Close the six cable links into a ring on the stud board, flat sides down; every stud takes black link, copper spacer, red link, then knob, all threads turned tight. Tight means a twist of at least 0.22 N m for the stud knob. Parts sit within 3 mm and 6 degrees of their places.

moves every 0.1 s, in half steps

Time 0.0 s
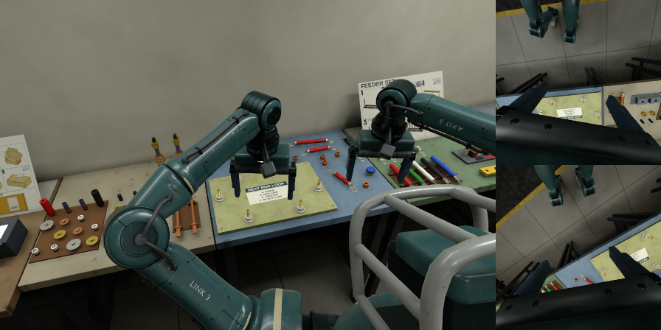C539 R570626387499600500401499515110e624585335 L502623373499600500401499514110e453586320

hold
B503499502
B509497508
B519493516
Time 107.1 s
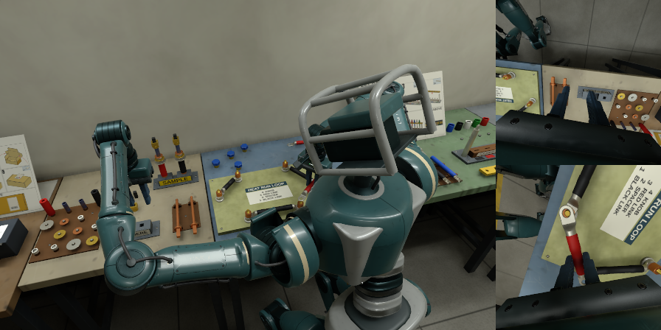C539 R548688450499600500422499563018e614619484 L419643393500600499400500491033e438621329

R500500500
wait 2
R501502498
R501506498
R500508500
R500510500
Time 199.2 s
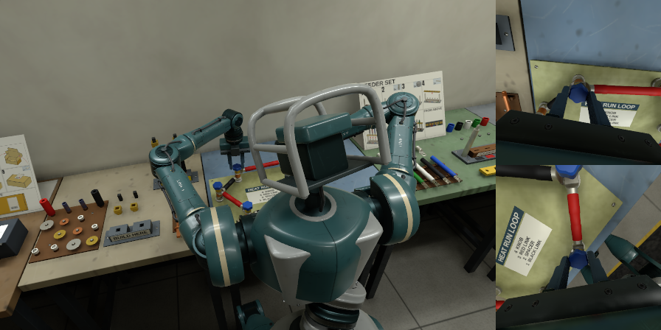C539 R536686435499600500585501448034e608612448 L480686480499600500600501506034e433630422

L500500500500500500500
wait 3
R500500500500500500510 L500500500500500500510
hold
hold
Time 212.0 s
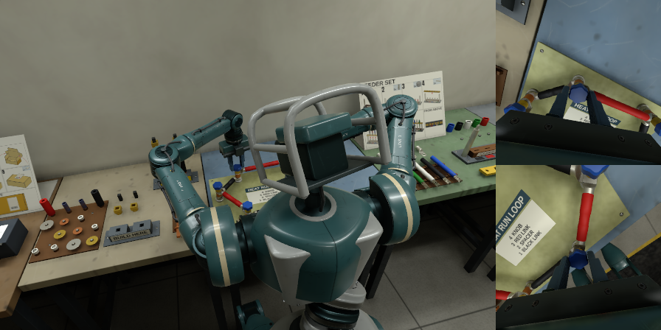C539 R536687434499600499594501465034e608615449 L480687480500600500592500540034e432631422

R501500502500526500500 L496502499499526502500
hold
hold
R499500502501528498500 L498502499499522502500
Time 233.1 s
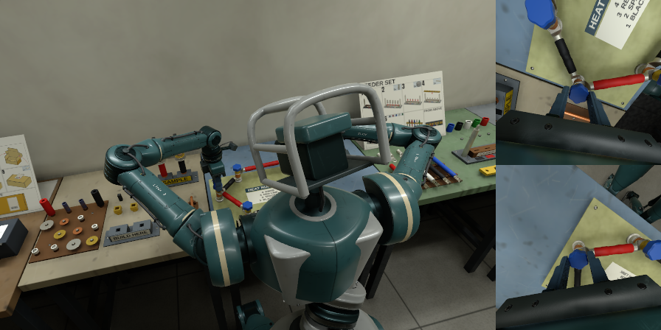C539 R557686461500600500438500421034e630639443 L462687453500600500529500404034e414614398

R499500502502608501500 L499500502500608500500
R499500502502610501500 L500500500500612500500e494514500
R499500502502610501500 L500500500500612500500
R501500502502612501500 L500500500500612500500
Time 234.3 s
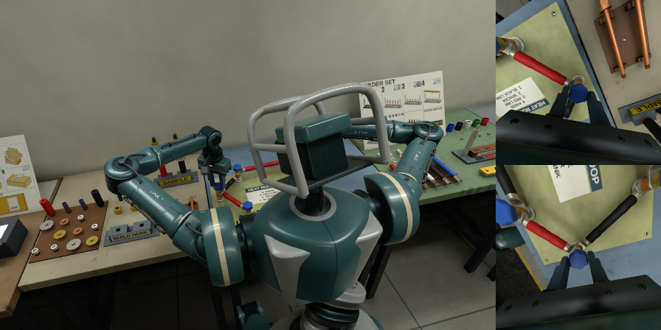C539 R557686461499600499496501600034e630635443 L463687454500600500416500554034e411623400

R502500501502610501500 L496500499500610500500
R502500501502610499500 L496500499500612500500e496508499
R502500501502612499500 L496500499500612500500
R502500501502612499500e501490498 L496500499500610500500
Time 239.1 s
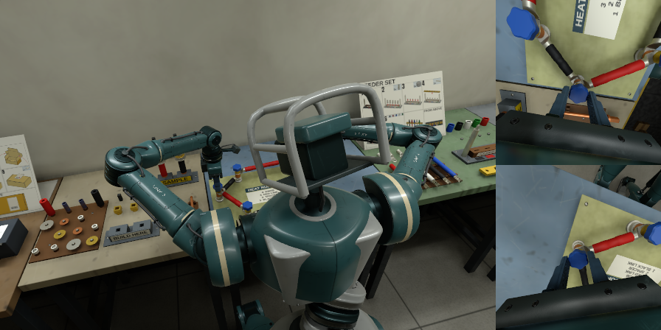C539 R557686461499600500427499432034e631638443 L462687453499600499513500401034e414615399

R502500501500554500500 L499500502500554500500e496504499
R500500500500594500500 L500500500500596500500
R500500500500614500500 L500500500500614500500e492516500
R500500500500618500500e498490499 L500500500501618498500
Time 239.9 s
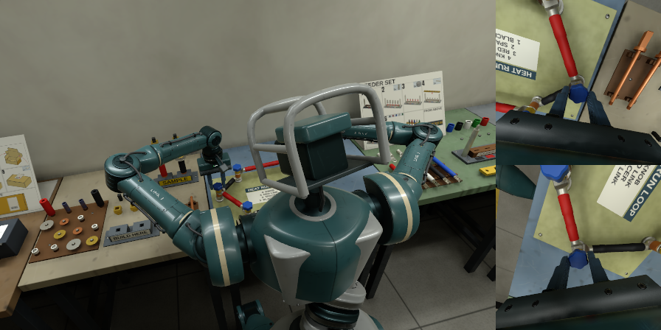C539 R557686461499600500429500571034e630637443 L463687453499600500401499484034e412620399

R500500500502618501500 L498502499500618500500
R500500500502618501500e501492498 L498502499500618500500
R502500501502618501500 L498502499500618500500
R502500501502618501500 L498502499500618500500e496508499
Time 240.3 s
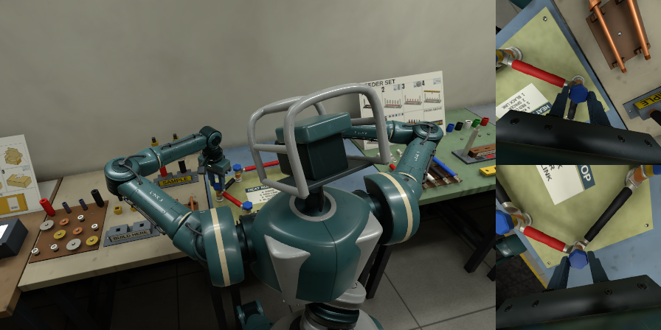C539 R557687461499600500508500600034e630635443 L463687453500600500424500565034e411624400

R502500501502618501500 L498502499500618500500
R500500500502620501500e499486498 L498502499500620500500
R500500500502620501500 L498502499500620500500
R500500500502618501500 L498502499500618500500e498510501
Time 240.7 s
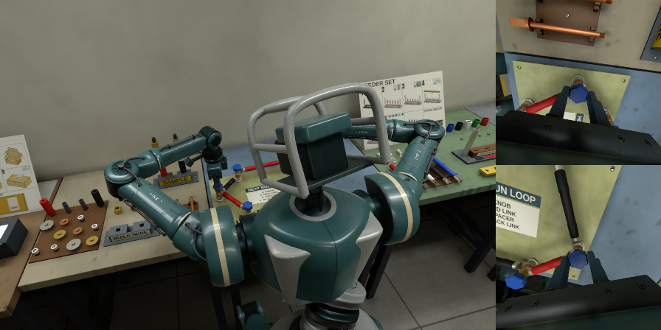C539 R557687461499600500581501558034e631633442 L463687453500600500501500600034e410626400

R500500500502618499500 L498502499500618500500
R500500500501618498500 L498502499500618500500
R500500500500618500500 L498502499500618500500e499510502
R500500500500610500500 L498502501500612500500
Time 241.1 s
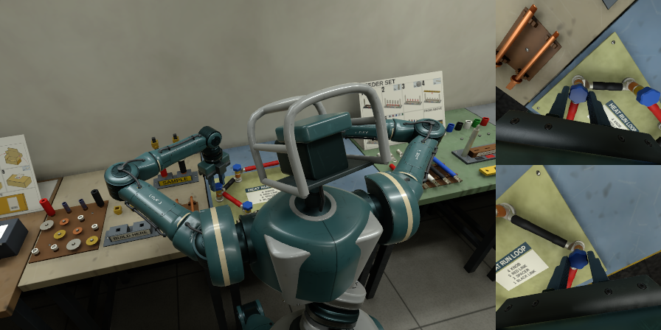C539 R557687461499600500597501477034e631633442 L463687453500600500576500565034e409628400

R500500500500584500500e496488499 L498502501500584500500
R500500500500554500500 L498502501500554500500
R500500500500526500500 L498502501500526500500
hold
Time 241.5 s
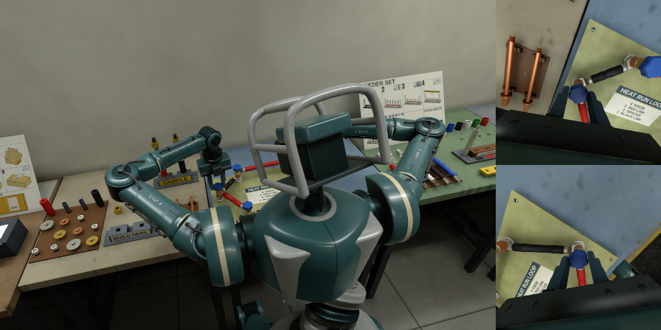C539 R557687461499600500584501446034e630631442 L463687453500600500594500535034e409630400

R500500500500502500500
hold
R500500500500508500500 L498502501500506500500
R500500500500532500500 L498502501500528500500e502496501
R500500500500548500500 L498500501500544500500
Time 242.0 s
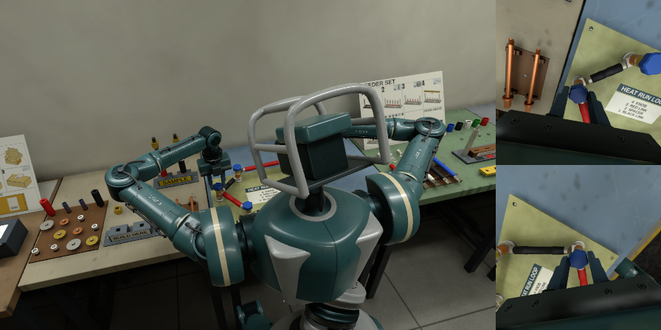C539 R557687461499600500578501438034e630631442 L463687453500600500596500528034e409629400

R500500500500536500500 L498500501500532500500
hold
hold
L500500500500500500500
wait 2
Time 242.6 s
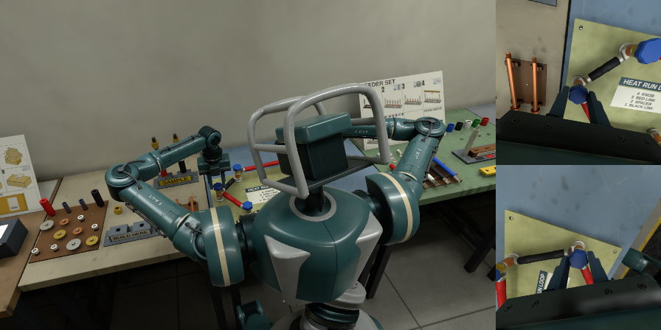C539 R557687461499600500569501427034e630631442 L463687454500600500599500515034e409630400

hold
hold
R500500500500502500511 L500500500500500500511
hold
hold
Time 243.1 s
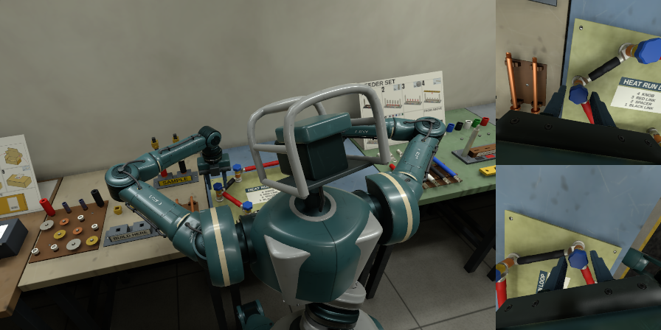C539 R557687461499600500568501427045e630631442 L463687454500600500599500515045e409630400

hold
R499490502500494500500 L501490498500492500500
R496472501500482500500 L503470497499476502500
R488460507500458500500 L509458490501448502500
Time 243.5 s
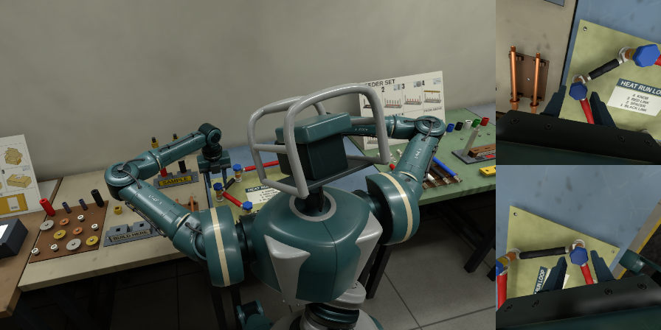C539 R556683461499600500575501434045e630630442 L463683453499600500596501527045e410628400

R480462519500426500500 L518462482500414500500
R473472527500402500500 L524476476500392500500e506472495
R470488531500392500500 L526488475500384500500e507472496
R471498533501390498500 L527498473500384500500e507478498
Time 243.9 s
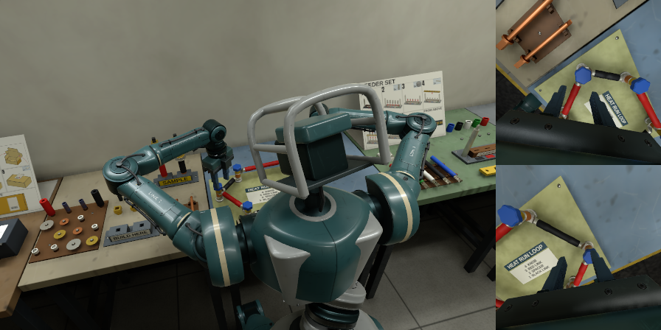C539 R551678467499600500600501499045e624629446 L468678448499600500550500587045e411623399

R473502534501390498500 L527502473498384499500e505480497
R471502533500390500500 L526502475500384500500e510478501
R471502533500390500500 L527502473500382500500e509478498
R471502533500390500500 L527502473500382500500e509478498
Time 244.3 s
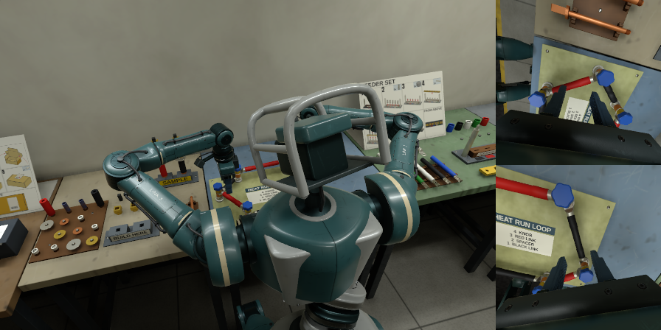C539 R544679474500600500570500571045e617631450 L474679442499600500467500594045e412618399

R471502533500390500500 L527502473500382500500e511476499
R473502534500390500500 L528500475500384500500e513474500
R473502534500390500500 L527500473501382498500e513472498
R471502533500390500500 L527502473499382498500e515472498
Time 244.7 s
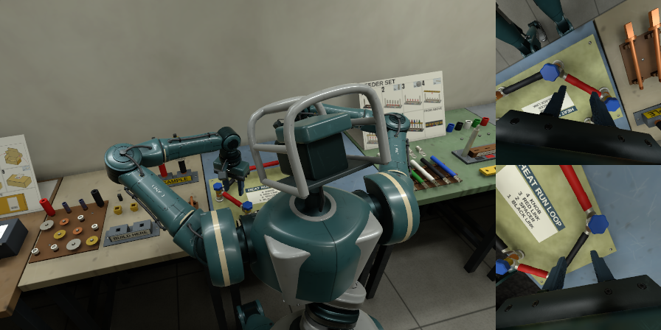C539 R539679482500600500498500600045e610632454 L479679436500600500407500537045e415613399

R471502533500390500500 L526502475498384499500e517470499
R471502533500390500500 L526502475500384500500e521468498
R473500534499390502500 L527502473500382500500e522464496
R471506533500396500500 L528504471500384500500e526462497
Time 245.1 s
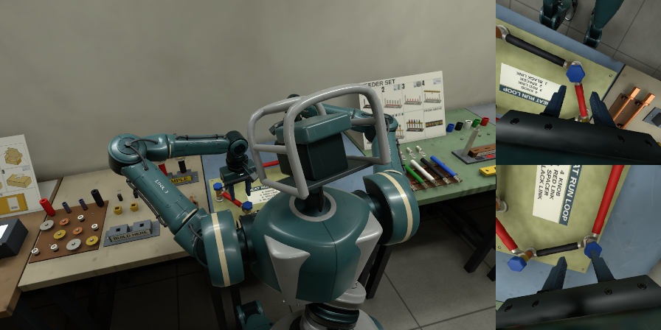C539 R533679489499600500426500568045e602634457 L485680431500600500411499454045e419606398

R471514533500406500500 L530510471500388500500e530462498
R477522529500428500500 L526516475501404498500e529470502
R487522517502456501500 L517522484501436498500e519484506
R494520507502480501500 L507524492500466500500
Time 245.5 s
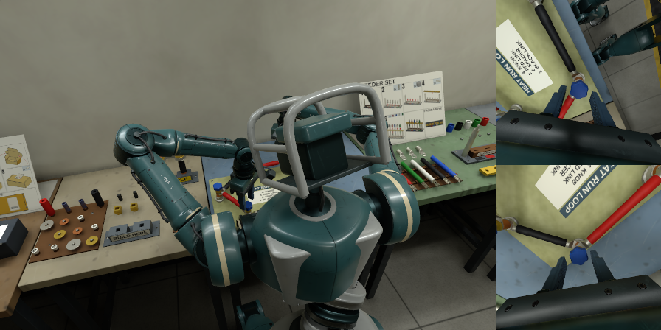C539 R528684493499600500404499529045e595636458 L490683426500600500452500412045e425599399

R498516501500492500500 L502518499500484500500
R500510500 L500512500
L500506500
R500502500 L500504500
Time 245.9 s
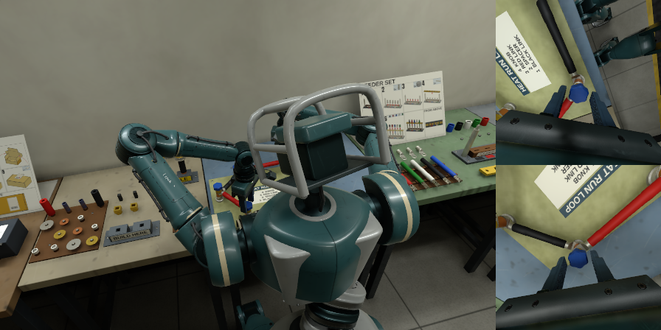C539 R528685494499600500404500527045e595637458 L490686426500600500456500410045e426600400

R500502500
hold
hold
hold
R500500500500500500477 L500500500500500500477
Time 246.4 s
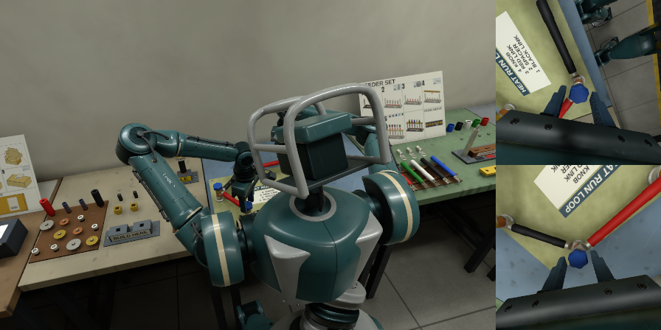C539 R528686494499600500404500527045e595637458 L490686426500600500456500410045e426600400

hold
hold
hold
hold
hold
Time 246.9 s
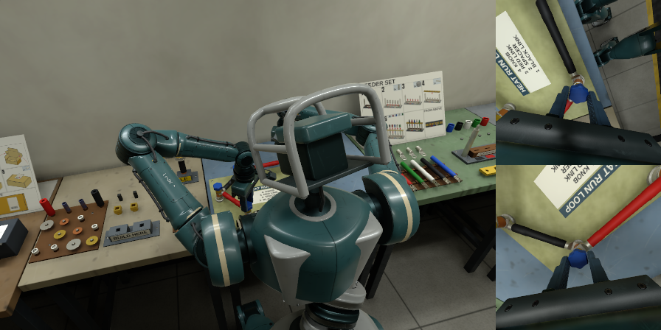C539 R528686494500600500404500527034e595637458 L490686426500600500456500410034e426600400

R500500500500520500500 L500500500500522500500
R500500500500562500500 L500500500500568500500
R500500500500598500500 L500500500500604500500e483528509
R500500500502610501500 L500500500500616500500
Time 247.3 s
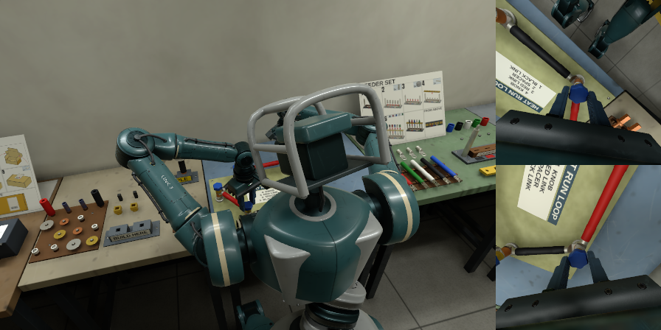C539 R528686493499600500429500570034e595637458 L490686426500600500416500445034e424603402

R500500500502612501500 L498500499500620500500e485528508
R500500500500612500500 L498500499500620500500
R500500500502612501500 L498500499500620500500
R500500500502612501500 L498500499500620500500e489524507
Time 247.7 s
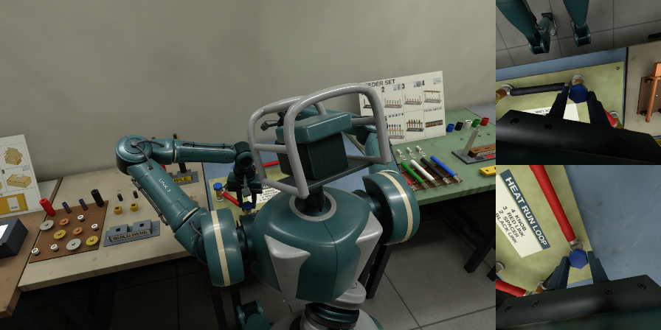C539 R528686493499600500503500600034e595637458 L490686426500600500405500530034e421610404

R499500502502612501500 L498500499499618502500
R499500502502612501500e501486498 L496500499499620502500
R499500502502612501500 L496500499500620500500
R499500502502612501500 L496500499500620500500e494520505
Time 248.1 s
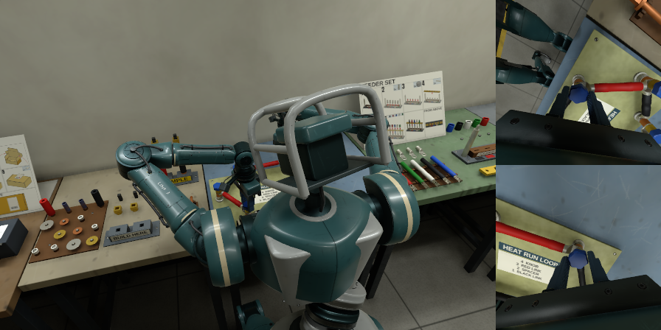C539 R528686493499600500575501566034e595635458 L490686426500600500462500592034e419616405

R499500502502612501500 L496500499499620502500
R499500502502612501500 L496500499499620502500
R499500502500612500500 L496500501500620500500e496522505
R499500502500612500500 L496500501500620500500
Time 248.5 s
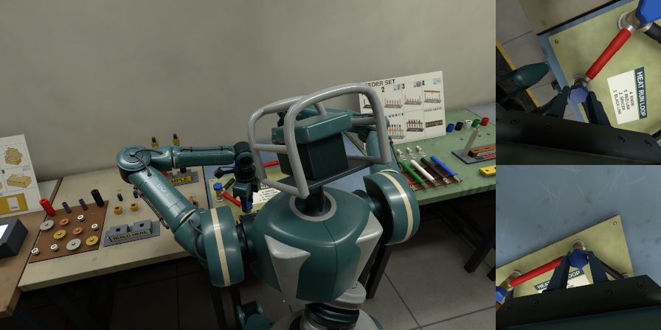C539 R528686493499600500600501491034e596634458 L490686426500600499546500589034e418620407

R501500502501612498500 L496500501502620501500e497518503
R501500502501614498500 L496500501502620501500
R501500502500612500500 L496500501502620501500e496514501
R501500502500612500500 L496500501502618501500
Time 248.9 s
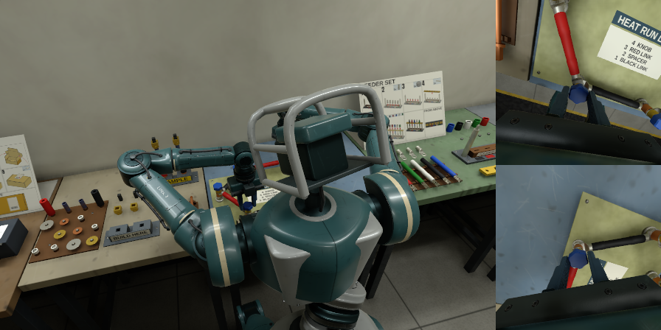C539 R528686493498600500561501421034e595633458 L490686426500600500598500521034e417624408

R501500502501612498500 L496500501500618500500
R501500502501612498500 L496500501500620500500e496514501
R502500501500592500500 L498500501500598500500
R502500501500550500500 L498500501500552500500
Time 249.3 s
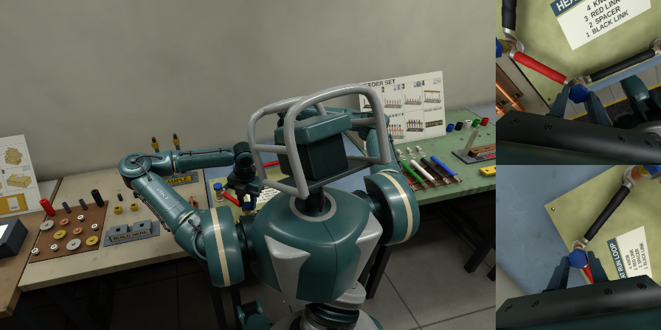C539 R528686493499600500495500400034e595632457 L490686426500600500586500449034e417627409

L498500501500516500500
hold
hold
L500500500500500500500
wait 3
R502500501500500500510 L500500500500500500510
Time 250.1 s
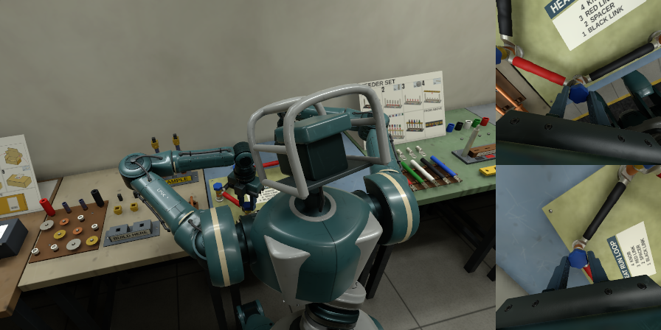C539 R528686493499600500493500400034e595631457 L490686426500600500584500446034e417627409

hold
hold
hold
R500500500500484500500 L500500500500484500500
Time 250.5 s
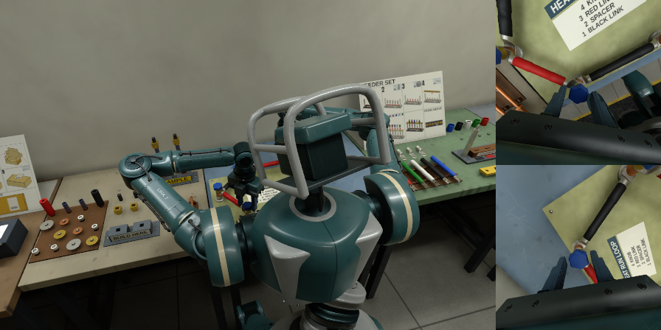C539 R528686493499600500493500400044e596631457 L490686426500600500584500446044e417627409

R500500500501442498500 L498500501500440500500
R500500500501402498500 L498500501500400500500
R498500499500384500500 L500500500500384500500e502480494
R500500500500382500500 L500500500500382500500
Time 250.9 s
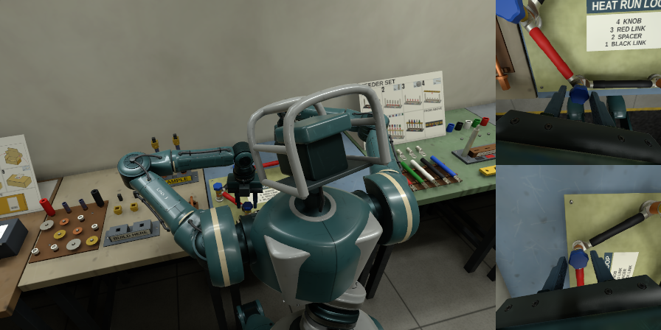C539 R528686493499600500550501414044e595633458 L490686426500600500600500503044e417625408

R500500500500380500500 L500500500500380500500
R500500500500380500500 L500500500500380500500e504480495
R500500500500380500500 L500500500500382500500
R500500500500380500500 L500500500500382500500
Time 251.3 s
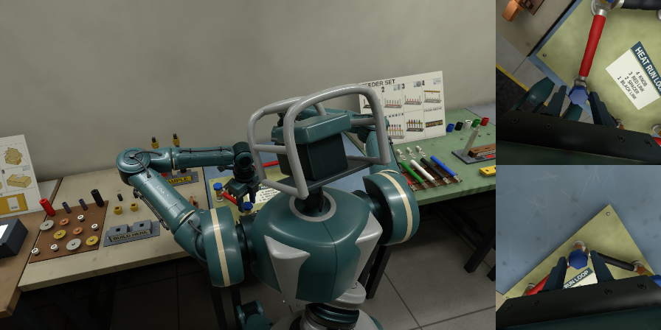C539 R528686493499600500599501483044e596634458 L490686426500600500562500579044e417621407

R500500500500380500500 L500500500499380502500e505480497
R500500500501382498500 L500500500500380500500
R500500500501382498500 L502500501500382500500e508474494
R500500500500382500500 L500500500500382500500
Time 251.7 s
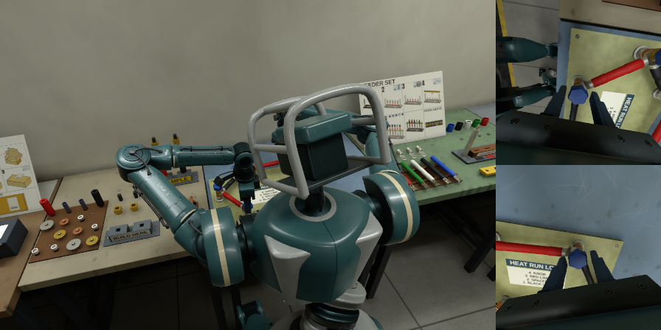C539 R528686493499600500576500565044e595636458 L490686426500600500479500598044e418617406

R500500500500380500500 L500498500500380500500
R500500500500380500500 L500500500500380500500e509474492
R498500499500382500500 L500500500500382500500
R500500500500382500500 L500500500500382500500
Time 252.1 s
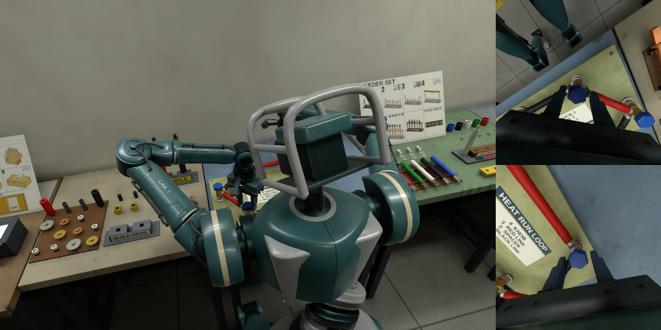C539 R528686493499600500499500600044e595637458 L490686426500600500412500547044e420612404

R500500500500382500500 L500500500500382500500e511472491
R500500500500380500500 L500500500500380500500
R502500501500380500500 L502498501500380500500
R502500501501380498500e498496499 L500500500500382500500e513472491
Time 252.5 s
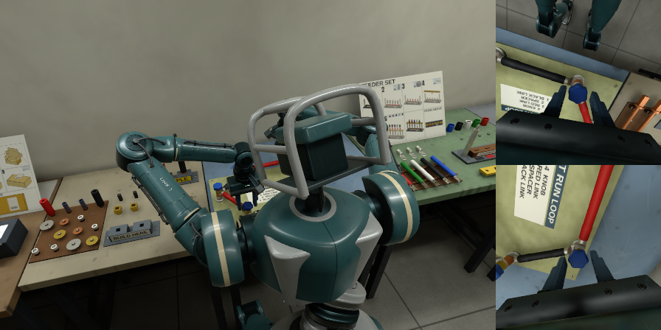C539 R528686493499600500423499564044e596638458 L490686426500600500407500462044e423606402

R500500500501382498500 L500500500500382500500
R498500499500382500500 L500500500501382498500e517466486
R500500500498380499500 L500500500501380498500
R502500501498394499500 L500500500500394500500
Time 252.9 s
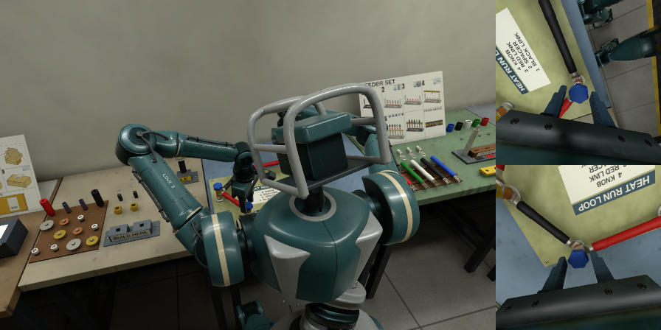C539 R528686493499600500402499482044e595638458 L489686426500600500469500405044e426599400

R500500500500438500500 L500498500500438500500
hold
L500500500
hold
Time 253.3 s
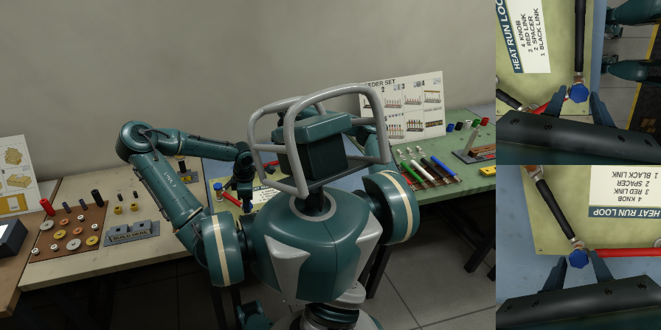C539 R528686493499600500410499456044e595638458 L489686426500600500496500400044e427598399

R500500500500500500478 L500500500500500500478
L500500500
hold
hold
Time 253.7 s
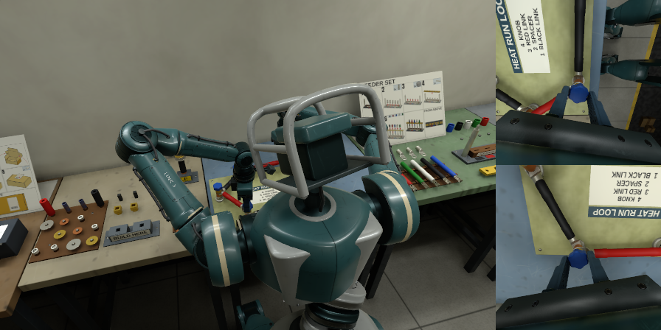C539 R528686493499600500410499456034e595638458 L489686426500600500496500400035e427598399

hold
hold
R502500501500514500500 L499500502500516500500
R502500501500554500500 L500500500500558500500
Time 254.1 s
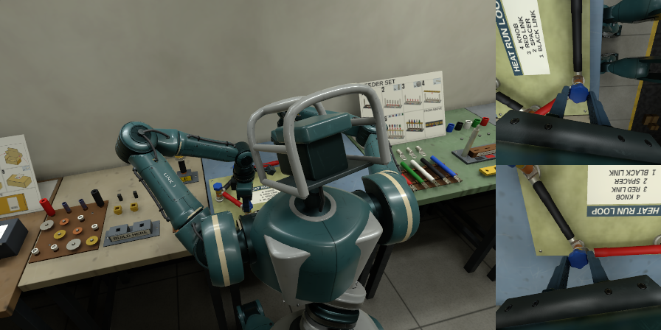C539 R528686493499600500407499464034e595638458 L489686426500600500487500401034e427598399

R502500501500592500500 L500500500502598501500e487524509
R502500501500610500500 L500500500500616500500
R502500501500614500500 L500500500500618500500
R500500500500614500500 L500500500500618500500e486528511
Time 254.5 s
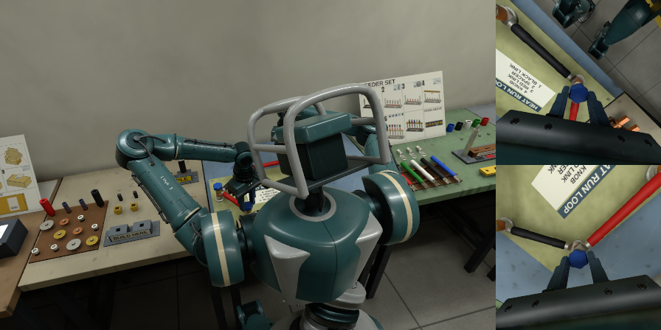C539 R528686493499600500409499541034e595638458 L490686426500600500418500443034e423604402

R500500500500612500500 L501500498500618500500
R500500500500612500500 L501500498500618500500
R500500500500612500500e501490498 L501502498500618500500e489526509
R500500500500612500500 L499502498500618500500
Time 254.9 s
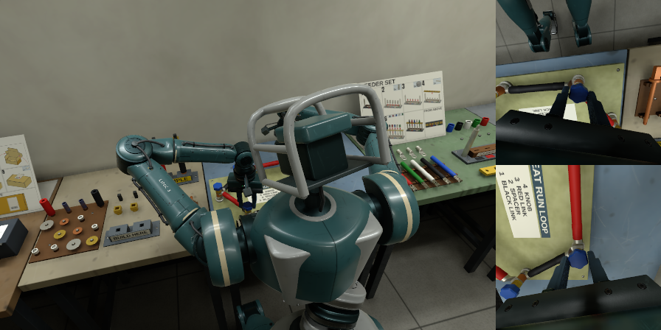C539 R528686493499600500467500595034e595637458 L490686426500600500403500526034e421610404

R500500500500612500500 L499502498500620500500e492522506
R500500500500612500500 L499502498500618500500
R500500500500612500500 L498502499500618500500
R500500500500612500500 L496502499500618500500e493520504
